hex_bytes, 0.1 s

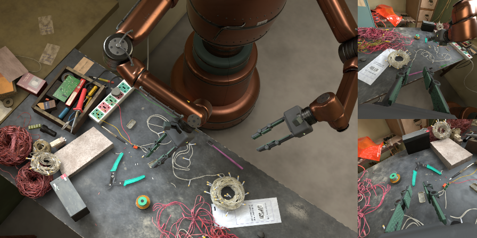R -51 1610 565, -62 65 -43, -56 1 83, 38. L 333 1511 597, -77 57 -26, -32 0 95, 38. Camera 1686, 2 91 41, 100 -3 0

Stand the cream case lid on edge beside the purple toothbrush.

7D1806820800800800B8D800800800800800800B93
